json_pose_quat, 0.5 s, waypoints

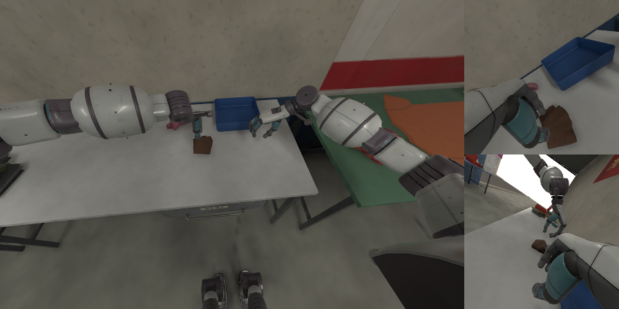R 667 -198 921, 2 26 -97, 10 96 26, 37, tips 22 29 153, 30 86 155, 6 87 154. L 698 105 927, -8 -1 -100, -100 -2 8, 29, tips 21 -33 153, 30 -82 154, 6 -83 154. Base. Head -6 54. Camera 156 -7 1486, 58 -6 -81, -10 -100 0
{"right": {"position": [0.667, -0.198, 0.921], "rotation": [0.003, 0.052, 0.990, 0.129], "gripper": 0.037, "thumb": [0.022, 0.029, 0.153], "index": [0.030, 0.086, 0.155], "middle": [0.006, 0.087, 0.154]}, "left": {"position": [0.698, 0.105, 0.927], "rotation": [0.033, 0.712, -0.701, -0.027], "gripper": 0.029, "thumb": [0.021, -0.033, 0.153], "index": [0.030, -0.082, 0.154], "middle": [0.006, -0.083, 0.154]}, "base": [0.000, 0.000, 0.000], "head": [-0.100, 0.951]}

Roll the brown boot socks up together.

{"right": {"index": [0.030, 0.087, 0.155]}, "left": {"position": [0.668, 0.112, 0.926], "rotation": [-0.049, 0.707, -0.704, 0.050]}, "head": [-0.097, 0.949]}
